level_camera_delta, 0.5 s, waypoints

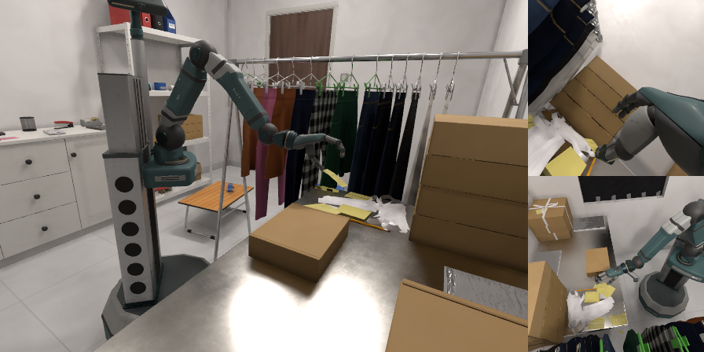R 234 222 889, 65 73 -24, 68 -69 -26, 68, tips 15 5 124, 21 88 125, 4 88 125. Camera 396, 1 31 95, 100 -3 0

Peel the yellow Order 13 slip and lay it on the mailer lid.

R444490390501522504501t500500501m500500500
